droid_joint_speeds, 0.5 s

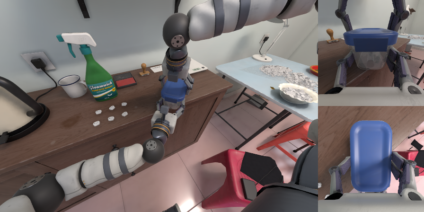R joints 158 42 46 115 -84 -75 -74, 442 -264 76, 26 -26 -93, -70 -71 0, 97. L joints 72 1 88 100 -34 53 84, 414 -236 27, 71 -71 -2, -71 -71 0, 78. Torso joints 386. Camera 132 -35 347, 63 -30 -72, -44 -90 0

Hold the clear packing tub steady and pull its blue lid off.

[-0.05, 0.08, 0.22, -0.05, 0.02, -0.21, -0.06, 0.27, 0.01, 0.00, 0.00, 0.01, 0.01, 0.01, -0.01, 0.43, 0.001]
